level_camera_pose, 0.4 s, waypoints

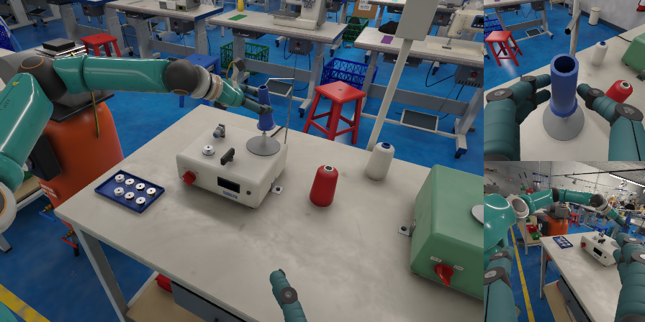R -14 293 112, -53 7 85, 82 -19 53, 126, tips 0 -75 146, 12 74 147, -12 74 147. L 63 362 702, 79 46 40, 44 2 -90, 33, tips 0 25 145, 12 -24 146, -12 -26 147. Camera 1419, 1 62 79, 100 -2 0
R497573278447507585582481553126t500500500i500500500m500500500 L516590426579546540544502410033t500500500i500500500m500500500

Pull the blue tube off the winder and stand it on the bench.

L509575423586527544545502411018t500482494i500513496m500516496
